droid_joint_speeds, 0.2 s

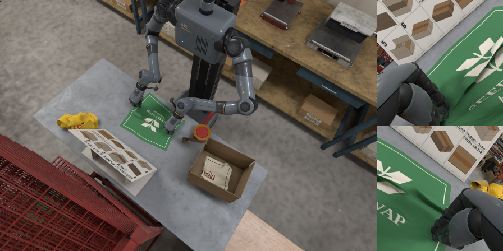R joints -7 33 -40 113 -11 -61 58, 458 -169 17, 3 1 -100, 100 -9 3, 0, tips 15 42 124, 24 48 124, 6 47 125, -13 48 121. L joints 36 52 -85 112 1 -61 93, 476 95 20, 3 0 -100, -100 7 -3, 0, tips 15 -37 123, 23 -44 123, 6 -49 126, -13 -48 121. Torso joints 737. Base. Camera 907 447 1299, -37 -19 -91, -58 81 7

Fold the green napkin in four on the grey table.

[0.00, 0.00, 0.00, 0.00, 0.00, 0.00, 0.00, 1.00, 0.000, 0.000, 0.000, 0.000, 0.000, 0.000, 0.000, 0.000, 0.000, 0.000, 0.000, 0.000, 0.00, 0.01, 0.00, 0.01, 0.00, -0.01, 0.00, 1.00, 0.000, 0.000, 0.000, 0.000, 0.000, 0.000, 0.000, 0.000, 0.000, 0.000, 0.000, 0.000, 0.000, 0.000, 0.000, 0.00]
